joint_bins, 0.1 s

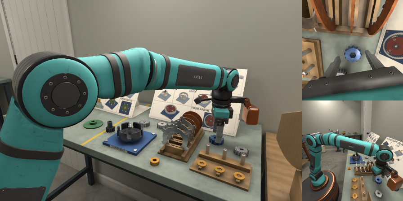R joints 23 22 79 0 79 50, 809 -319 36, 0 0 -100, 95 30 0, 76. Camera 104 -405 406, 83 45 -32, 47 -88 -1

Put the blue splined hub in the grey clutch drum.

128 128 129 128 127 128 176
